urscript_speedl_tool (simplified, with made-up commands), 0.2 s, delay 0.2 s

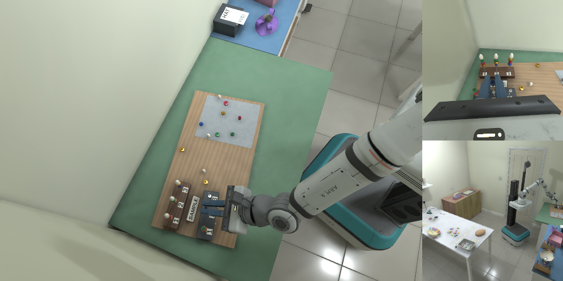R -51 760 128, -83 54 14, 17 0 99, 10. Camera 900, -4 92 39, 100 5 0

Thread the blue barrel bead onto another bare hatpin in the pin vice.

speedl(in_tool([-0.006, 0.000, 0.004, 0.00, 0.00, 0.00]), a=5)
rq_move(255)
